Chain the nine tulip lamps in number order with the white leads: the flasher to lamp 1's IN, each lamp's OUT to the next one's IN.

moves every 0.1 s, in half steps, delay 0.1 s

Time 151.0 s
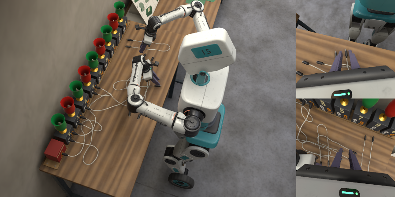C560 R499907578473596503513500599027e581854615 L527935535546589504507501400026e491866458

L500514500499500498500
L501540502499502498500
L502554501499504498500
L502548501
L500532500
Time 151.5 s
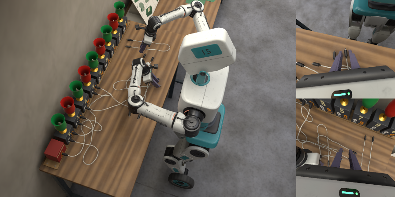C560 R499907578473596503513500599027e581854615 L527944535548588502505500400026e492871459

L500516500
L500508500501500502474
hold
hold
hold
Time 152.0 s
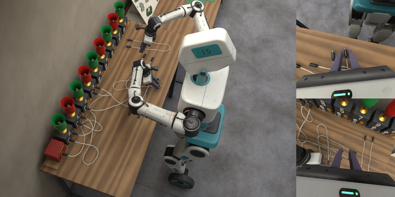C560 R499907578473596503513500599027e581854615 L528947535547588502505500400013e493874460

hold
hold
L498486499499496498500
L493462498499492498500
L478440489500478500500
L459426478500454500500e466450428
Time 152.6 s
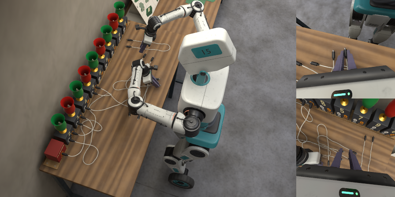C560 R499907578473596503513500599027e581854615 L527944535547588504508500400013e492873458

L439430467500434500500e464448398
L425446460499426498500e473454385
L418460458499426498500
L416474457499426498500
L411482456499424498500
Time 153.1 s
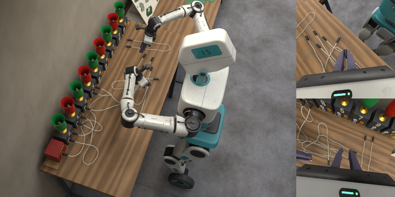C560 R499908578473596503513500599027e581855615 L509927526537588530563500422013e484860431

L409488454498424501500
L407492455498424501500e512466430
L405498457498424501500e513468442
L403502456498424501500e514472453
L403506456500424500500e513476465
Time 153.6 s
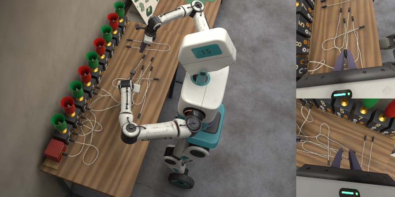C560 R499907578473596503513500599027e581854615 L481924512504588547600500492013e487851406

L401508457500424500500e509480481
L399512457500424500500e505484495
L398516462500424500500e499492511
L397520464498424501500e494496524
L397526466498424501500e490502540
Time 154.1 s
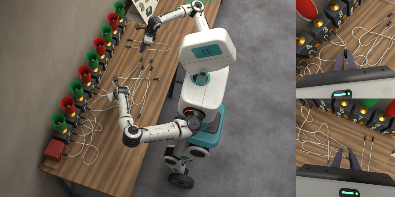C560 R499907578473596503513500599027e581854615 L456927502474588540584499555013e488848404

L395530473500424500500e486510556
L406530484501436502500e487516559
L428528495501458502500e490520553
L455522502501478502500
L482510501500492500500
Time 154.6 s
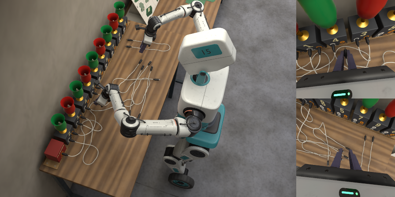C560 R499908578473596503513500599027e581854615 L429935496456588517537500593013e485851418

L496502501
hold
L501502502
hold
hold
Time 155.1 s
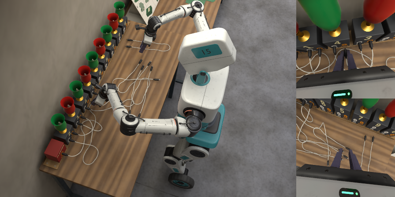C560 R499907578473596503513500599027e581854615 L427936496456588516533500594013e485852420

hold
L492502502501500502500
L484504502
L481502505
L481500507
L483498507
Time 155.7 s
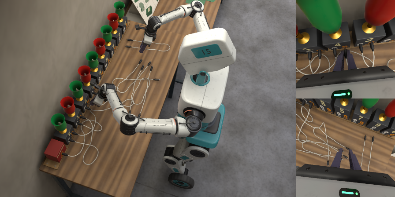C560 R499907578473596503513500599027e581854615 L424937497455588516533500594013e485854421

L481500507
L475500509
L474500509
L474500509
L479500508
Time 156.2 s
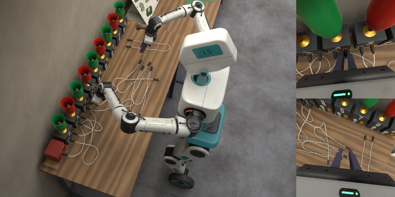C560 R500907578472596503513500599027e581854615 L422937498457589515533500594013e484855424

L492500502
L502500499
L504500499
hold
hold
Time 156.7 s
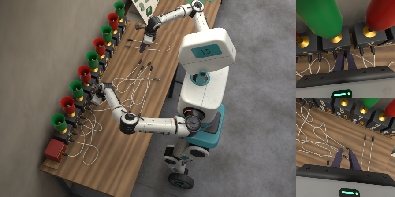C560 R499907578473596503513500599027e581854615 L421937498455588516533500594013e484855423

L504500499500500500514
hold
hold
hold
hold
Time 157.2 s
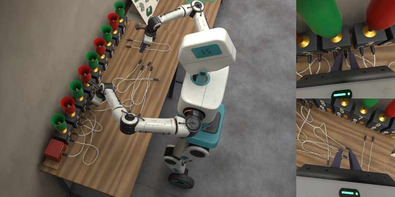C560 R499907578473596503513500599027e581854615 L422937498454588516533500594027e484855423

hold
R501502498500490500500 L508492498499500498500
R505502495501474502500 L518476491e503476489
R511504489501454504500 L532460481499504496500
R516508483499436504500 L546448465495510491500
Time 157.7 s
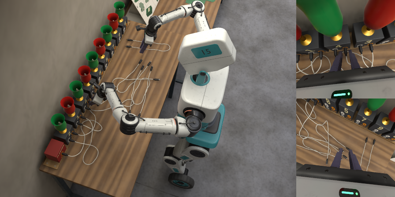C560 R500908577471596500498500600027e582854615 L425933496455588516534500594027e485852421

R519512478499426504500 L554442454494514485500
R521512478497424505500 L556444445493516483500
R522512475497424503500 L553450438491516484500
R522514475497424503500 L552456432491516484500e523478440
R522514473497424503500 L551460428492514486500e528478436
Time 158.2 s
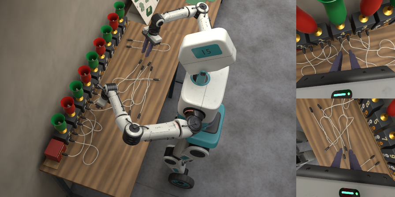C560 R506911570477594476428500570027e589860617 L441917480471594516548500588027e491843401

R522516473497424503500 L550464426495510489500e533484431
R524518473497424503500 L550468424
R524518473494424502500e472502495 L549474422497502497500
R524518473494422502500 L541480431
R522518473496424501500 L529486448
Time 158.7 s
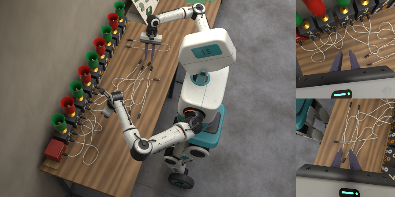C560 R512916563496593462401500511027e585861616 L453909461476596515552500585027e499841384

R524520473496424499500 L516492469
R522522475496424499500 L507498488
R522522475496424499500e441508481
R524524473495424497500e442504477 L500500500
R524526473497424497500e439506475
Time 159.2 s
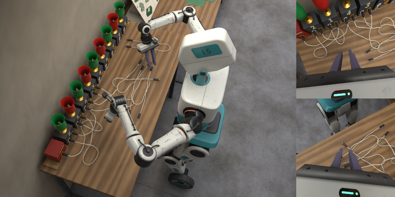C560 R518921556525591466419500441027e571863612 L456907456476596514552500585027e504842377

R522528475497424497500e438510469
R520530476497424497500
R519534478499426496500
R516534481499434496500
R511534487499450496500
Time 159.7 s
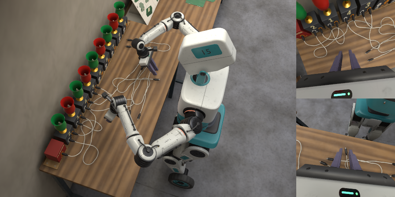C560 R524930549545589491479500402027e554867604 L456907455476596514552500585027e504842378

R506526492499470498500
R503516497500488500500
hold
hold
hold
hold
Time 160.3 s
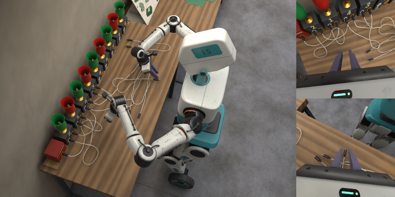C560 R526935547547588500499500400027e548870599 L456907455476596514552500585027e504842378

R500530500e502506501
R502556501
R502554501
R500540500
R498524501
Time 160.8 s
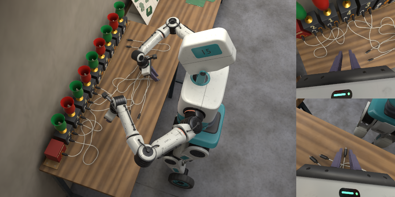C560 R526945548547588500499500400027e548873599 L456907455476596514552500585027e504842377

R500512500498502501473
hold
hold
hold
hold
